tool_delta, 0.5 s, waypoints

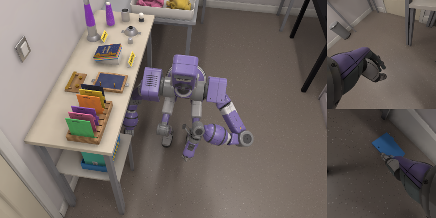R -249 1976 1231, 39 92 -3, -91 39 10, 29, tips 56 104 74, 27 144 97, 5 152 103, -18 145 98. L 164 1528 915, 0 97 22, 37 -21 91, 13, tips 15 -33 125, 24 -61 126, 6 -60 125, -10 -40 66. Base. Camera 2012, 1 77 64, 100 -2 0

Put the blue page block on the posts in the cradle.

R492456515507501501499t500500500i500500500m499497503r500500500 L500500500500500500501t500500500i500500500r500500500 B500500500
